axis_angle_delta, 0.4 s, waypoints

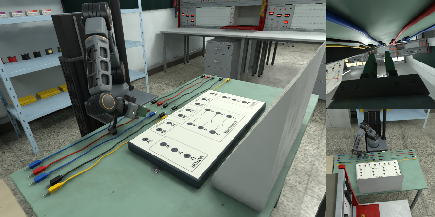R 359 -105 51, 3 86 -50, -100 4 0, 22. Base. Camera 906 -589 431, -59 66 -46, 76 64 -5

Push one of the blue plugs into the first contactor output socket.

position: 0.0 4.2 -1.1; rotation: 0.08 0.05 1.00 0.5
base: 0.0 0.0 0.0
